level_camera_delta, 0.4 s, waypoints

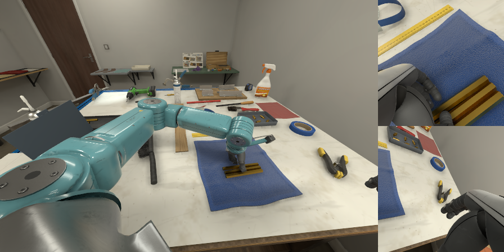R 353 254 101, 0 100 0, 69 0 72, 96, tips 15 -12 123, 21 106 124, 4 106 125. L 201 432 319, 27 90 -33, 11 -37 -92, 12, tips 18 -28 107, 18 -66 107, 6 -43 74. Base. Head 44 35. Camera 441, 0 58 82, 100 0 0

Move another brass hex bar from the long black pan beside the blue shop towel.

R500500500 L493469504500500501499t500500500i499501501m500500500 B500500500
